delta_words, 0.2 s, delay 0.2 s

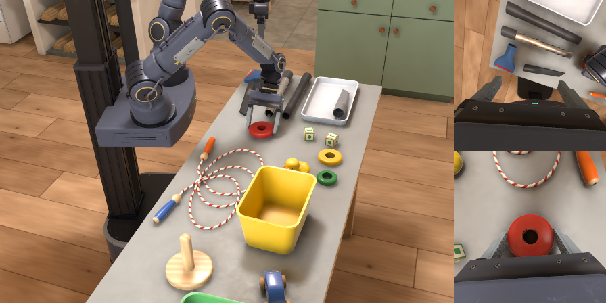R 69 995 1493, -21 85 -49, -92 0 39, 88. L 87 770 1772, 0 100 0, -9 0 -100, 110. Base. Camera 1778, -3 59 81, 100 5 0

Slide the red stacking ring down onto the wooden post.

R left 10 up 63 near 30 ccw 2 close 9 L right 0 tipaway 0 B500500500
